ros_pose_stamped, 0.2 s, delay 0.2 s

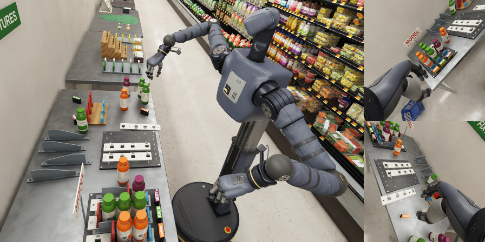R 364 -430 317, 1 -1 -100, 91 42 0, 38, tips 15 20 124, 24 74 126, 6 73 125, -10 40 66, -22 39 60. L 379 430 305, 0 0 -100, -89 45 0, 28, tips 15 -25 124, 23 -68 125, 6 -68 125, -10 -40 66, -21 -39 59. Base. Camera 763 754 921, -39 -71 -59, -92 37 16
right_pose: {position: {x: 0.3641, y: -0.4296, z: 0.3169}, orientation: {x: 0.537, y: 0.843, z: -0.004, w: 0.007}}
right_gripper: {position: 0.0385}
right_thumb: {thumb_x: 0.0151, thumb_y: 0.0199, thumb_z: 0.1244}
right_index: {index_x: 0.0238, index_y: 0.0736, index_z: 0.1255}
right_middle: {middle_x: 0.0063, middle_y: 0.0732, middle_z: 0.1252}
right_ring: {ring_x: -0.0099, ring_y: 0.0401, ring_z: 0.0658}
right_little: {little_x: -0.0216, little_y: 0.0393, little_z: 0.0595}
left_pose: {position: {x: 0.3794, y: 0.4296, z: 0.3050}, orientation: {x: -0.525, y: 0.851, z: 0.001, w: 0.002}}
left_gripper: {position: 0.0277}
left_thumb: {thumb_x: 0.0146, thumb_y: -0.0253, thumb_z: 0.1240}
left_index: {index_x: 0.0233, index_y: -0.0680, index_z: 0.1254}
left_middle: {middle_x: 0.0061, middle_y: -0.0681, middle_z: 0.1251}
left_ring: {ring_x: -0.0102, ring_y: -0.0400, ring_z: 0.0660}
left_little: {little_x: -0.0211, little_y: -0.0392, little_z: 0.0594}
base: {forward: 0.0000, left: 0.0000, turn_left: 0.000}

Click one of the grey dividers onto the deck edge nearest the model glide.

right_pose: {position: {x: 0.3642, y: -0.4297, z: 0.3167}, orientation: {x: 0.538, y: 0.843, z: -0.005, w: 0.007}}
right_thumb: {thumb_x: 0.0149, thumb_y: 0.0198, thumb_z: 0.1243}
right_index: {index_x: 0.0236, index_y: 0.0736, index_z: 0.1256}
right_middle: {middle_x: 0.0064, middle_y: 0.0735, middle_z: 0.1256}
right_ring: {ring_x: -0.0099, ring_y: 0.0398, ring_z: 0.0663}
right_little: {little_x: -0.0214, little_y: 0.0395, little_z: 0.0595}
left_pose: {position: {x: 0.3795, y: 0.4296, z: 0.3049}, orientation: {x: -0.525, y: 0.851, z: 0.000, w: 0.001}}
left_gripper: {position: 0.0279}
left_thumb: {thumb_x: 0.0148, thumb_y: -0.0252, thumb_z: 0.1240}
left_index: {index_x: 0.0233, index_y: -0.0682, index_z: 0.1254}
left_middle: {middle_x: 0.0059, middle_y: -0.0682, middle_z: 0.1252}
left_ring: {ring_x: -0.0103, ring_y: -0.0401, ring_z: 0.0653}
left_little: {little_x: -0.0215, little_y: -0.0392, little_z: 0.0594}
base: {forward: 0.0081, left: -0.0001, turn_left: -0.029}
